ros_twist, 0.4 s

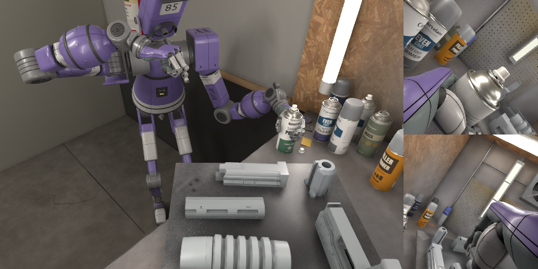R 472 29 335, 38 43 -82, 58 58 58, 0, tips 21 44 80, 18 47 124, 6 44 74, -10 40 67. L 517 383 105, 73 -67 -15, -67 -74 4, 36, tips 10 -14 122, 20 -69 123, 5 -62 124, -12 -70 122. Camera 1178 -107 689, -76 20 -61, 26 97 -1

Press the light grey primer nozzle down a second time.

right_twist: {linear: {x: 0.000, y: 0.000, z: 0.000}, angular: {x: 0.00, y: 0.00, z: 0.00}}
right_gripper: {position: 0.000}
right_thumb: {thumb_x: 0.000, thumb_y: 0.001, thumb_z: 0.007}
right_index: {index_x: -0.002, index_y: 0.010, index_z: 0.002}
right_middle: {middle_x: 0.000, middle_y: 0.000, middle_z: 0.004}
right_ring: {ring_x: 0.000, ring_y: 0.000, ring_z: 0.000}
left_twist: {linear: {x: -0.001, y: 0.000, z: 0.001}, angular: {x: 0.00, y: 0.00, z: 0.00}}
left_gripper: {position: 0.085}
left_thumb: {thumb_x: 0.011, thumb_y: 0.055, thumb_z: 0.004}
left_index: {index_x: 0.000, index_y: -0.070, index_z: 0.005}
left_middle: {middle_x: 0.000, middle_y: -0.077, middle_z: 0.004}
left_ring: {ring_x: -0.001, ring_y: -0.062, ring_z: 0.000}
